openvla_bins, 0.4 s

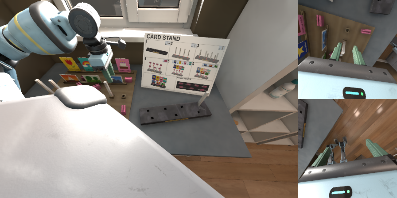R 362 154 129, 0 58 81, 78 51 -36, 110. L -175 -104 455, 3 59 81, -1 81 -59, 35. Base. Head 38 54. Camera 481, 0 -59 -81

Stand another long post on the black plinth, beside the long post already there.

128 128 128 128 128 128 255 97 130 138 128 125 134 82 128 128 128 128 128
